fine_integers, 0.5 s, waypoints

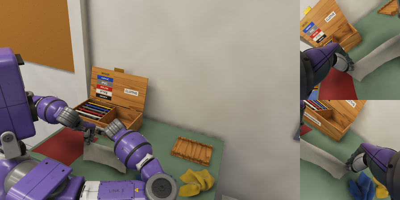R 458 -217 121, 0 0 -100, 100 1 0, 0, tips 14 39 125, 22 51 126, 4 51 125, -13 47 122. L 456 -15 110, 0 0 -100, -100 -1 0, 0, tips 15 -38 125, 20 -52 126, 3 -49 126, -13 -47 122. Base. Camera -201 -588 787, 83 33 -46, 40 -91 6
45821,-21729,12149,22074,22334,-17,0,1384,3887,12494,2191,5075,12582,427,5116,12527,-1270,4717,12178,45598,-1520,10986,-22309,22104,2,0,1450,-3767,12550,2050,-5168,12580,313,-4895,12625,-1292,-4736,12153,0,0,0

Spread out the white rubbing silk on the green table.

48646,-21755,10150,22069,22338,-17,0,1567,5332,12006,2048,4216,12261,449,4788,12365,-1269,4738,12171,48438,-1461,9070,-22344,22130,97,0,1565,-5336,12076,2026,-4385,12347,415,-4273,12327,-1292,-4730,12153,2,-12,0
